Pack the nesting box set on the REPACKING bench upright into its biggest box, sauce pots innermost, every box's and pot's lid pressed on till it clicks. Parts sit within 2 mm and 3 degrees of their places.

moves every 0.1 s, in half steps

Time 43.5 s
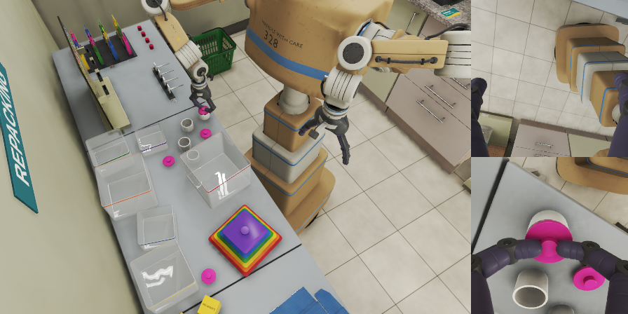C556 R457764488500600500584500445012t500485629i500514630e427661519 L555691387500600500427500568126t500575646i500426647e609609384

R502514501
R502516501
R501520503
R501524503
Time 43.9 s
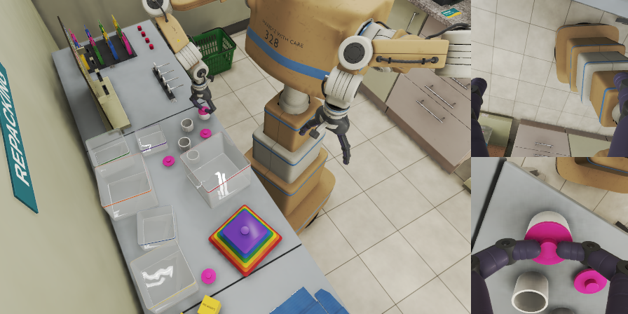C556 R457766488500600500583500445013t500484627i500514628e427662519 L555691387500600500427500568126t500575646i500426647e608609384

R501526503
R501526503
hold
hold
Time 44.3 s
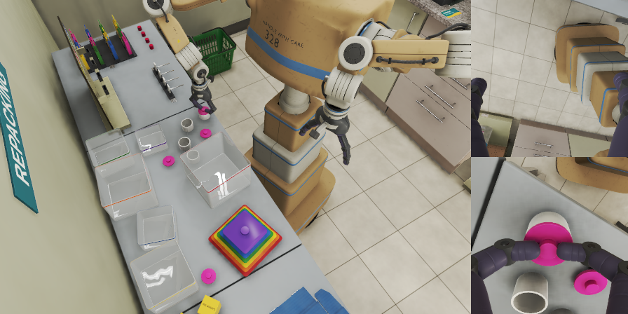C556 R457766488500600500583500445013t500484626i500514626e427663519 L555691387500600500427500568126t500575646i500426647e608610383

R499500502500500500500
hold
R499504502
hold
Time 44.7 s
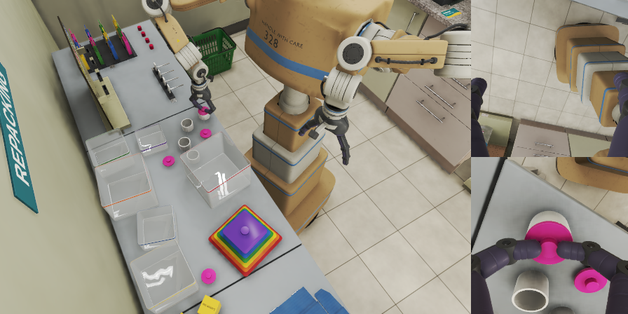C556 R457765488500600500584500445013t500485628i500514628e427662519 L555691387500600500427500568126t500575646i500426647e608610384

hold
R501502503
R501500503
R501498504
hold
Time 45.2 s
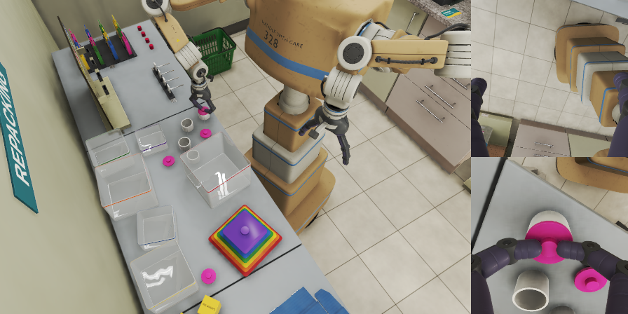C556 R457765488500600500583500445012t500485629i500514629e427662519 L555691387500600500427500568126t500575646i500426647e609610384

R501492504i500488494
R497478503
R481466500
R456460498
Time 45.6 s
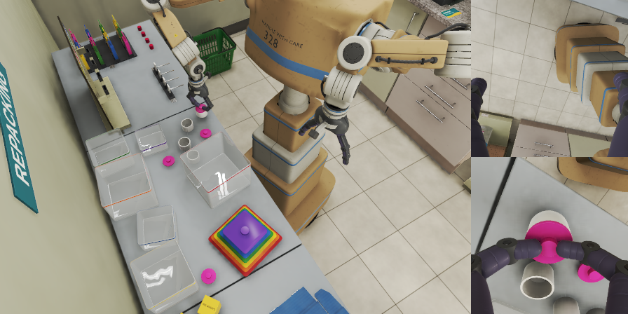C556 R453760488500600500583500445012t500485629i500514630e426659521 L555691387500600500427500568126t500575646i500426647e609609384

R438458497
R425454497
R434460497
R452470499
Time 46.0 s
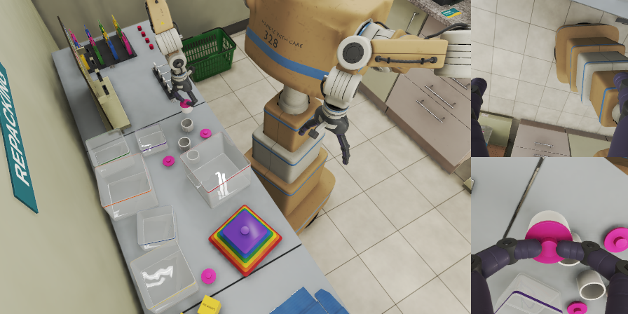C556 R439752487500600499583500445012t500485629i500514630e425652529 L555691387500600500427500568126t500575646i500426647e609609384

R475482500
R492490499
R500496500
hold
hold
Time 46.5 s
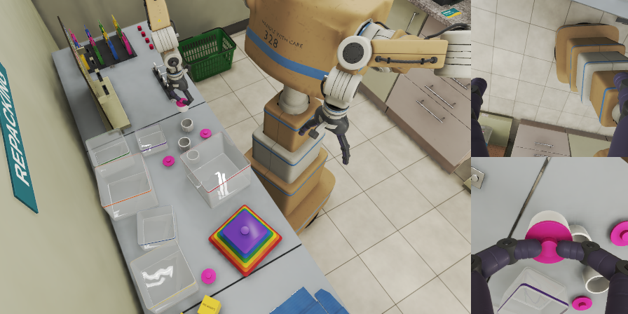C556 R436750487500600500583500445012t500485629i500514630e425651531 L555691387500600500427500568126t500575646i500426647e609609384

hold
B501501505
B503504519
B505509536
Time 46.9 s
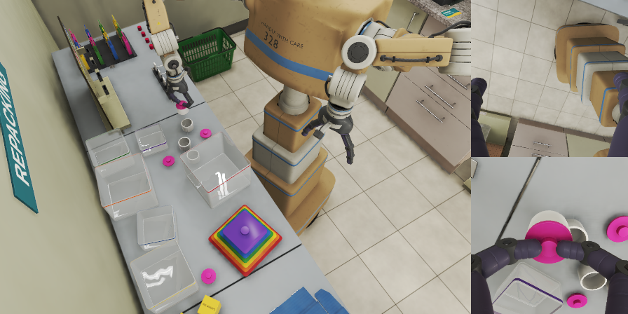C556 R436750481500600499586500448012t500485629i500514630e424651526 L559691387500600500424500565126t500575646i500426647e611609384

B507512548
B508513552
B508512549
B505508535
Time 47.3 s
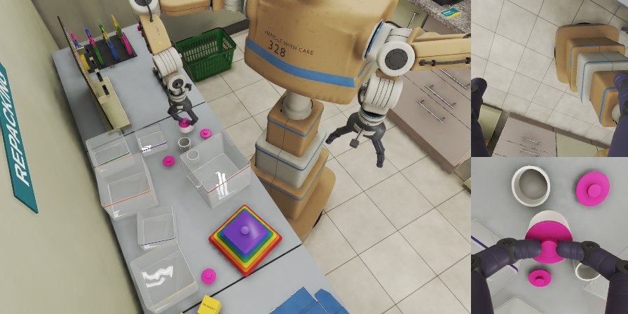C556 R442750458500600500592500461012t500485629i500514630e422651501 L577691382500600500416500554126t500575646i500426647e629610388

B502504518
hold
hold
hold
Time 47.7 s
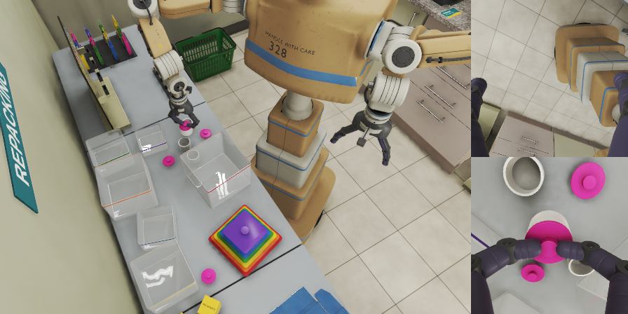C556 R442750456500600500593500463012t500485629i500514630e422651496 L579691383500600500415500552126t500575646i500426647e633609390

hold
hold
hold
hold
hold
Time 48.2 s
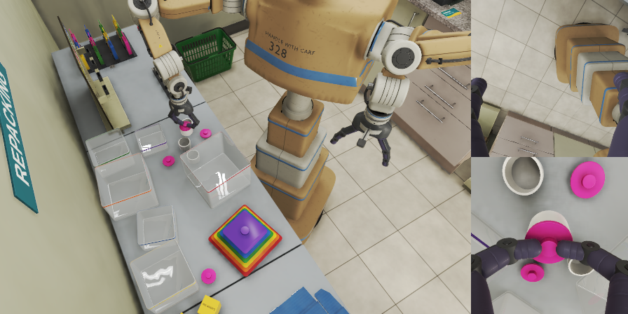C556 R442750456500600500593500463012t500485629i500514630e422651496 L579691382500600500415500552126t500575646i500426647e632609390

hold
R499486502
R496478502
R478482506
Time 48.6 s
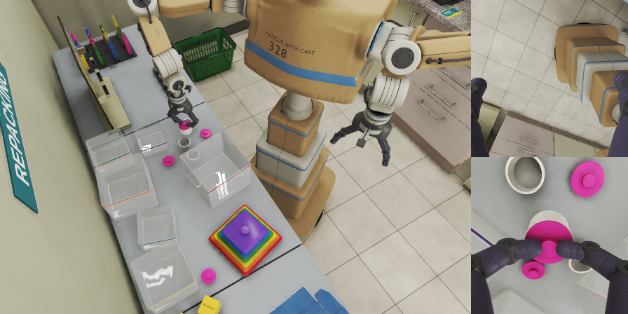C556 R442748456500600499593500463012t500485629i500514630e422649497 L579691382500600500415500552126t500575646i500426647e632609390

R458490508
R434494511501500498500
R419494513
R418496515500502500500
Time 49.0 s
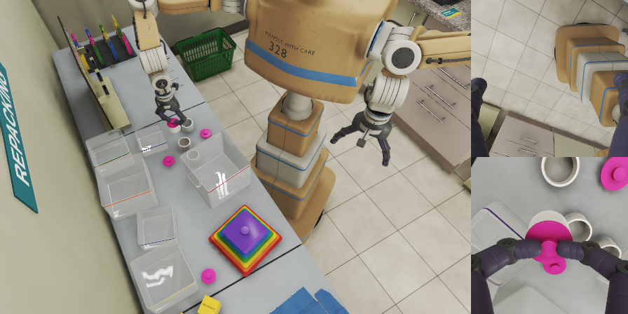C556 R428747458501600500593499463012t500485629i500514630e421649504 L579691382500600500415500552126t500575646i500426647e632609390

R425496515
R443496511
R464496507502500501500
R484496504
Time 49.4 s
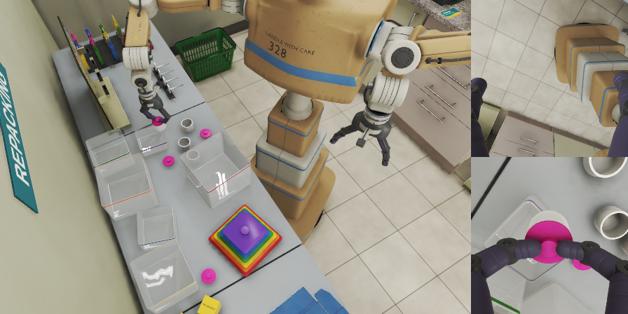C556 R415747460501600501593499462012t500485629i500514630e420649506 L579691382500600500415500552126t500575646i500426647e632609390

hold
hold
hold
hold
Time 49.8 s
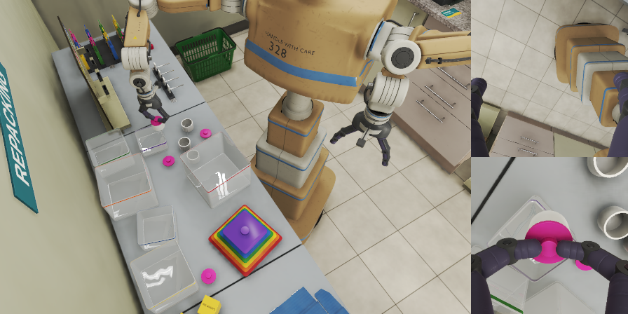C556 R414747460501600501593499462012t500485629i500514630e420649506 L579691382500600500415500552126t500575646i500426647e632609390

hold
R505496499
hold
hold
hold
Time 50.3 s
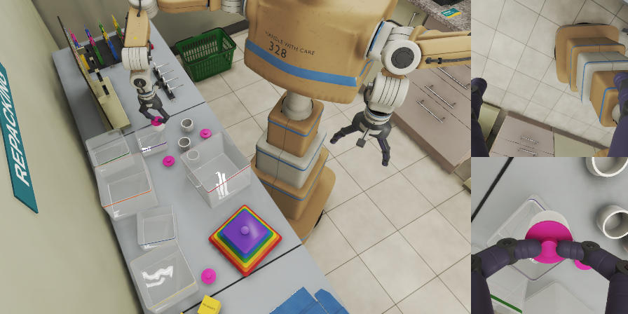C556 R415747460501600501593500462012t500485629i500514630e420649506 L579691382500600500415500552126t500575646i500426647e632609390

R491498488
R477500471e506498462
R461502452e512506440
R450504442e518520425
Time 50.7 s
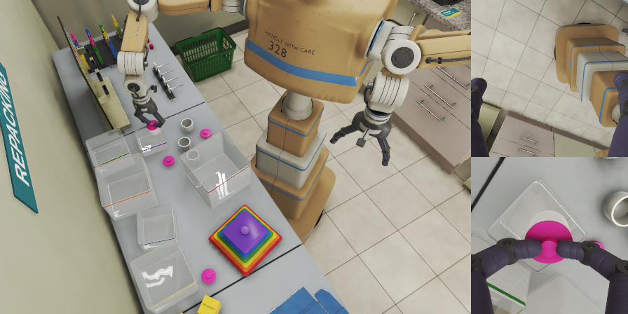C556 R409747454501600501593499462012t500485629i500514630e422650498 L579691382500600500415500552126t500575646i500426647e632609389

R458504448
R471504462
R486506480
R498512496
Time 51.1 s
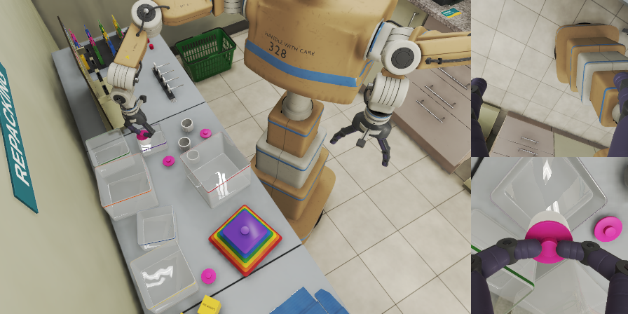C556 R402749445501600501593499462012t500485629i500514630e426654487 L579691382500600500415500552126t500575646i500426647e632610390

R500514500
R500518500
R502524501
R502528501
